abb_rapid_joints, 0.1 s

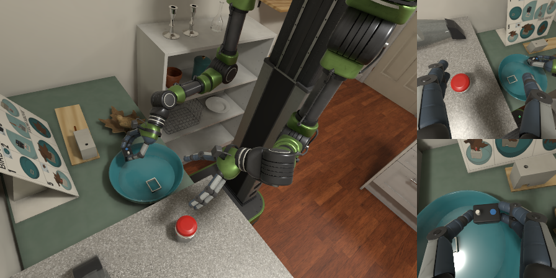R joints -11 -8 101 35 -47 79, 567 -117 887, 68 -12 -72, -16 -99 1, 40, tips 0 -29 145, 12 29 146, -12 29 146. L joints 20 -2 125 66 -107 56, 521 198 1079, 69 -33 -64, -43 -91 0, 126, tips 0 75 145, 12 -74 147, -12 -74 147. Torso joints 704. Base. Camera 802 470 1650, -52 -47 -72, -79 58 19
T_ROB_R: MoveAbsJ [-10.6,-8.1,101.0,35.4,-46.5,79.4], vmax, fine, tool0;
T_ROB_R: g_MoveTo 40.2;
T_ROB_R: Set_thumb [0.0,-28.5,144.6];
T_ROB_R: Set_index [11.5,28.8,146.4];
T_ROB_R: Set_middle [-11.5,28.8,146.4];
T_ROB_L: MoveAbsJ [19.8,-2.0,124.5,65.7,-107.3,56.3], vmax, fine, tool0;
T_ROB_L: g_MoveTo 126.1;
T_ROB_L: Set_thumb [0.0,75.2,145.4];
T_ROB_L: Set_index [11.5,-74.1,146.5];
T_ROB_L: Set_middle [-11.5,-74.1,146.5];
Set_torso [704.5];
Set_base [0.0,0.0,0.0];

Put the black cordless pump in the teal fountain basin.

T_ROB_R: MoveAbsJ [-20.8,-7.7,96.9,33.2,-40.0,82.6], vmax, fine, tool0;
T_ROB_R: g_MoveTo 25.2;
T_ROB_R: Set_thumb [0.0,-10.1,139.5];
T_ROB_R: Set_index [11.5,12.2,142.4];
T_ROB_R: Set_middle [-11.5,12.2,142.4];
Set_base [0.2,-0.1,0.0];
